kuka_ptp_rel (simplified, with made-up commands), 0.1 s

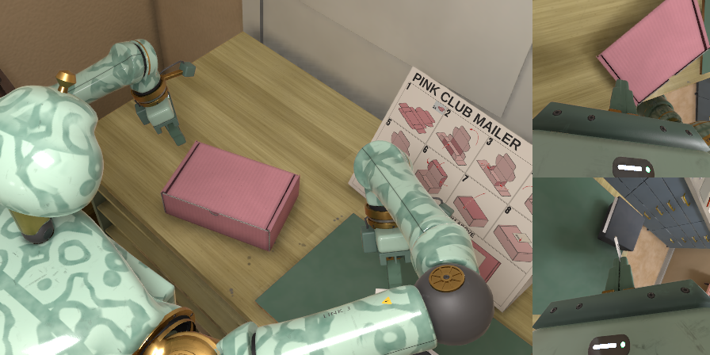R joints 118 44 -123 102 152 -135 154, 405 -343 205, -34 -45 -82, -70 -46 55, 0. L joints 49 40 -35 110 111 -125 56, 475 205 146, 15 -28 -95, -59 -80 14, 0. Torso joints 383. Base. Camera -123 -482 1118, 50 38 -78, 61 -79 0

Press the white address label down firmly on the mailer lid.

R: PTP_REL {A1 -0.51, A2 -4.04, A3 0.97, A4 1.77, A5 -2.54, A6 0.96, A7 -3.69}
R: GRIP(0.5)
L: PTP_REL {A1 0.05, A2 -0.01, A3 -0.02, A4 -0.02, A5 0.04, A6 -0.03, A7 0.03}
L: GRIP(0.1)
